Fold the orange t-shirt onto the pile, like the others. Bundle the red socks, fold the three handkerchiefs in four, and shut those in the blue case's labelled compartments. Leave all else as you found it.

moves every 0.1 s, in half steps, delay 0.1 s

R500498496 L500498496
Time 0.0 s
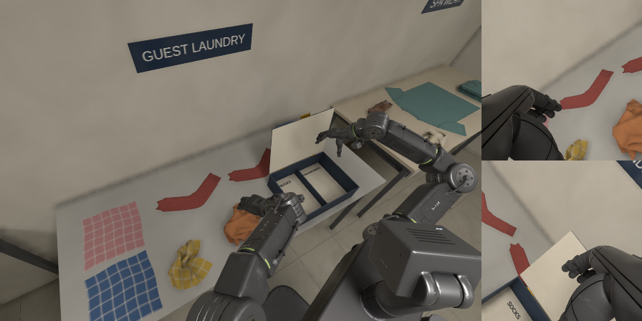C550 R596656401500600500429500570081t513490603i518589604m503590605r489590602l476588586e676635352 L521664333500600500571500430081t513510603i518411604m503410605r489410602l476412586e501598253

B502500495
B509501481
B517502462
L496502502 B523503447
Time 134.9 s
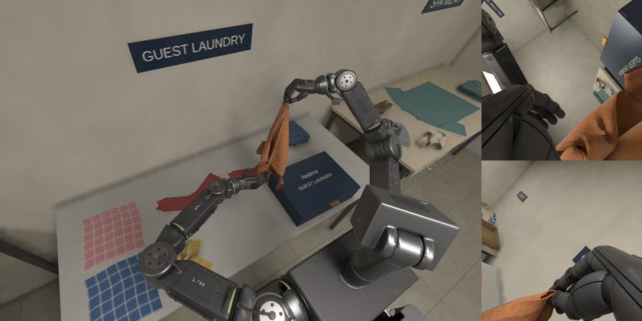C550 R548617420445584503416445503000t515539603i519546607m504536604r489538602l476540591e637639385 L527680387537517591407500537062t513498604i517423606m503423605r489423602l477422591e456658293

L535504548
L528504547496496502500l500498499
L522506543
L518506541
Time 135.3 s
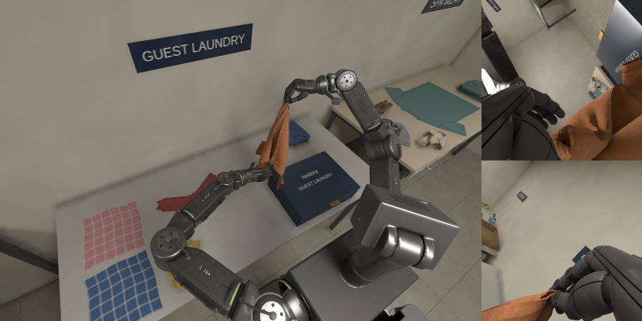C550 R548617420445584503416445503000t515539603i519546607m504536604r489538602l476540591e637639385 L533682397535521591407500536063t513499604i517423606m503423605r489422602l477424591e461657302

L513506533500500500500
L511504525l499497499
L505502515
hold
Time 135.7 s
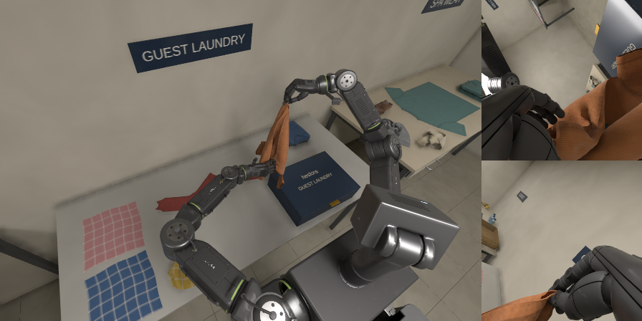C550 R548617420445584503416445503000t515539603i519546607m504536604r489538602l476540591e637639385 L536683403535521591407500536063t513499604i517423606m503423605r489422602l477423591e465658307

hold
hold
hold
hold
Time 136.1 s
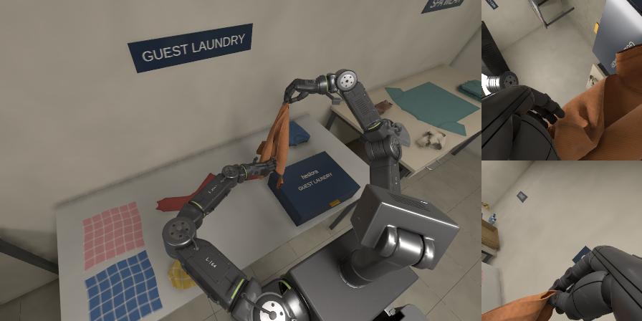C550 R548617420445584503416445503000t515539603i519546607m504536604r489538602l476540591e637639384 L536683403535521591407500536063t513499604i517423606m503423605r489422602l477422591e465658307

hold
L498498496
hold
hold
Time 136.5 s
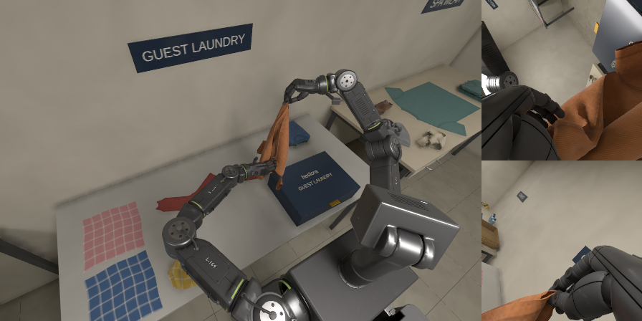C550 R548617420445584503416445503000t515539603i519546607m504536604r489538602l476540591e637639384 L536683403535521591407500535063t513499604i517423606m503423605r489422602l477422591e465658307

hold
hold
Lt500495500i500502500m500504500r500504500l500503501
Lt500494500i500504500m500505500r500505500l500505501
Lt500494500i500504500m500505500r500505500l500505501
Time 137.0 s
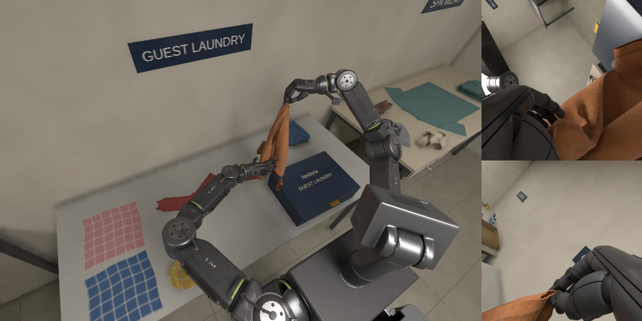C550 R548617420445584503416445503000t515539603i519546607m504536604r489538602l476540591e637639385 L535683403535521591407500535057t513495604i517425605m503426605r489425602l477425592e465658307

Lt500494500i500504500m500505500r500505500l500504500
Lt500495500i500504500m500505500r500505500l499501499
Lt500495500i500504500m500505500r500505500l499499499
Lt500495500i500504500m500505500r500505500l499498498
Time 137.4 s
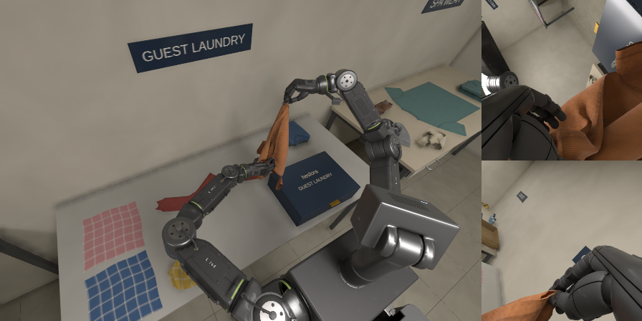C550 R548617420445584503416445503000t515539603i519546607m504536604r489538602l476540591e637639385 L535683403535521591407500535047t513490604i517429605m503431605r489430602l478432593e465658307

Li500505500m500505500r500505500
Lt500496500i500505500m500505500r500505500
Lt500496500i500505500m500505500r500505500l500502499
Lt500496500i500505500m500505500r500505500l500505500
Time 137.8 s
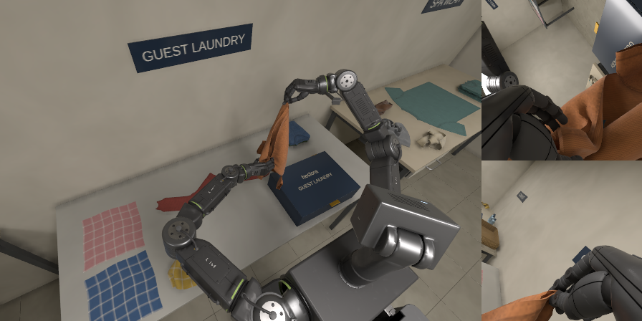C550 R548617420445584503416445503000t515539603i519546607m504536604r489538602l476540591e637639385 L535683403535521591407500536037t513485604i517435606m503437605r489436602l477430592e465658307

Li500505500m500505500r500505500l500506500
Lt500497500i500506500m500505500r500505500l500506500
Lt500497500i500506500m500505500r500505500l500505500
Lt500496500i500506500m500505500r500505500l500505500
